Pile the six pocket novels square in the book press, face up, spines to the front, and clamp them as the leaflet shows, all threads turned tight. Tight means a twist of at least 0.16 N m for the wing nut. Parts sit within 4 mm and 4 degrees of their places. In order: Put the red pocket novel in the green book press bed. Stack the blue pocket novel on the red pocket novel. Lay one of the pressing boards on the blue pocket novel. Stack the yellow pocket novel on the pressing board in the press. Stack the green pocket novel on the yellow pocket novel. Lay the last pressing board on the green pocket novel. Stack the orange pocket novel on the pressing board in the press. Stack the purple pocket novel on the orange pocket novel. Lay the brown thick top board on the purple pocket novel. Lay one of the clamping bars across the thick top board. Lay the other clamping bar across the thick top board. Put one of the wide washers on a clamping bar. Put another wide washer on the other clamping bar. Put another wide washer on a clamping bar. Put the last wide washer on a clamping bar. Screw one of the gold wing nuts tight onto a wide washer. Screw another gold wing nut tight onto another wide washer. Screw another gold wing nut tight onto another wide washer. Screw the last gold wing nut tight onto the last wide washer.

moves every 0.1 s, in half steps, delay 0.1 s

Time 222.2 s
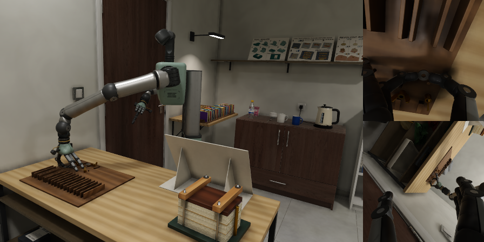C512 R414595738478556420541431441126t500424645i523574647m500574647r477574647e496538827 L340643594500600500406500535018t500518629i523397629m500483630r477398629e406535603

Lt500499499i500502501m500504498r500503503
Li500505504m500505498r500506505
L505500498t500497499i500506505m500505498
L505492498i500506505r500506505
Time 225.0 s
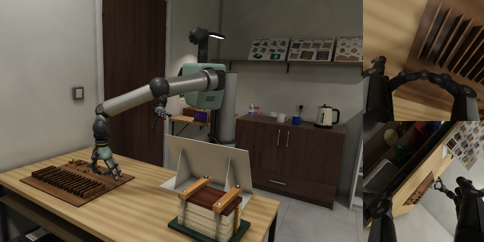C512 R461595692492556418550431448126t500424645i523574647m500574647r477574647e525538795 L412627538500600500402500519016t500518629i523418644m500485631r477418644e476523551

hold
hold
hold
hold
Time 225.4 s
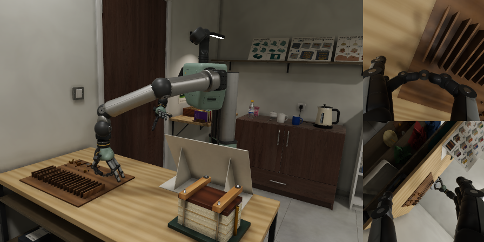C512 R461596691492556417550431448126t500424645i523574647m500574647r477574647e527538793 L413628537500600500402500519016t500518629i523418644m500485631r477418644e480523549

hold
hold
hold
hold
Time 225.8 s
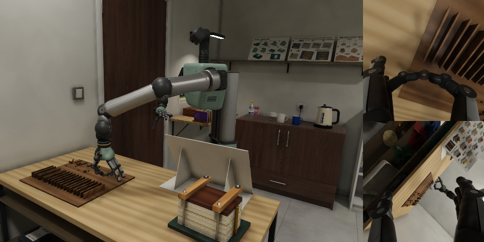C512 R462595691492556417551431448126t500424645i523574647m500574647r477574647e527538793 L414627537500600500402500518016t500518629i523418644m500485631r477418644e480522548

hold
L526486484500498500500
L551470465500494500500
L569460449500492500500
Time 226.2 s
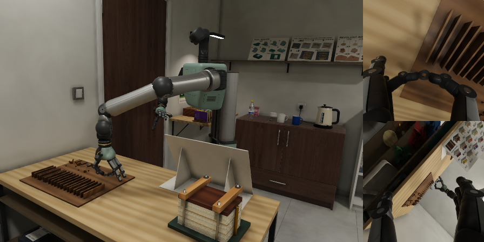C512 R461595691492556417550431449126t500424645i523574647m500574647r477574647e527538793 L416626534501600500401501517016t500518629i523418644m500485631r477418644e481521546

L581456444502490501500
L585452439502490501500
L584452441500490500500
L584454441500490500500
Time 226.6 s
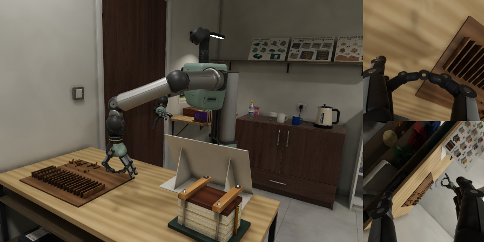C512 R462595691492556417551431448126t500424645i523574647m500574647r477574647e527538793 L433616522500600500401500510016t500518629i523418644m500485631r477418644e498513530

L583458440500490500500
L585460439501490498500
L588462438501490498500
L588466438501490498500
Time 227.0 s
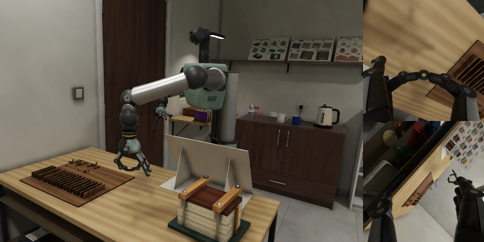C512 R462595691492556417551431448126t500424645i523574647m500574647r477574647e527538793 L451607508500600500400500503016t500518629i523418644m500485631r477418644e516508519

L587470440500490500500
L588472438500488500500
L589474437501488498500e570492489
L589474437501490498500
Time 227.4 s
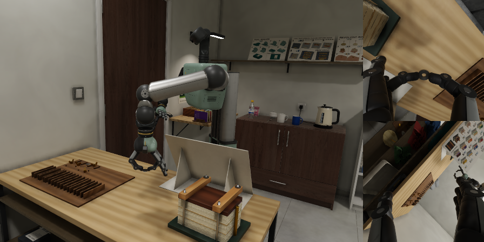C512 R462595691492556417551431448126t500424645i523574647m500574647r477574647e527538793 L470601494499600500400499494016t500518629i523418644m500485631r477418644e535506514

L588474438500490500500
L588478438498490499500
L588480438499488497500
L589484437499488497500
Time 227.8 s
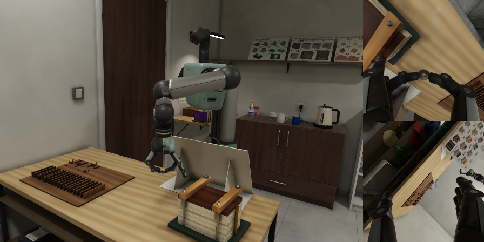C512 R462595691492556417551431448126t500424645i523574647m500574647r477574647e527538793 L489596479500600500401500486016t500518629i523418644m500485631r477418644e549507513

L589486437499490497500
L591490437499490497500
L589492437499488497500
L589496437499488497500
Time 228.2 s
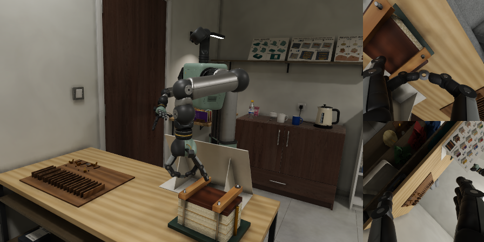C512 R462595691492556417551431448126t500424645i523574647m500574647r477574647e527538793 L508594465501600500402501478016t500518629i523418644m500485631r477418644e558509513

L589500437499490497500
L589502437500490496500
L585502439498488495500e468494498
L568510453497490496500
